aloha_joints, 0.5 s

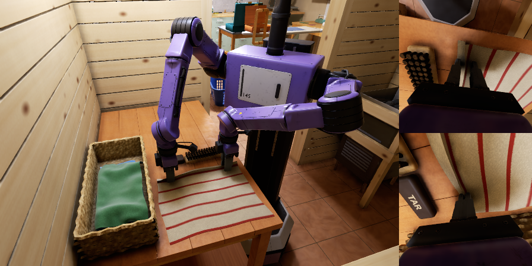R joints 131 -4 10 98 1 -40 67, 508 -163 814, 0 0 -100, 64 77 0, 2. L joints 100 12 67 115 -67 -78 83, 328 -29 813, 0 0 -100, 64 77 0, 24. Torso joints 697. Base. Camera 962 288 1418, -69 -48 -54, -57 82 0
[1.753, 0.208, 1.164, 2.001, -1.167, -1.370, 1.447, 0.26, 2.293, -0.066, 0.177, 1.705, 0.026, -0.691, 1.165, 0.03, 0.697, 0.000, 0.000, 0.000]

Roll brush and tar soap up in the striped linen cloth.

[1.754, 0.231, 1.152, 2.000, -1.172, -1.368, 1.422, 0.08, 2.285, -0.065, 0.175, 1.700, 0.025, -0.692, 1.163, 0.00, 0.697, 0.000, 0.000, 0.000]
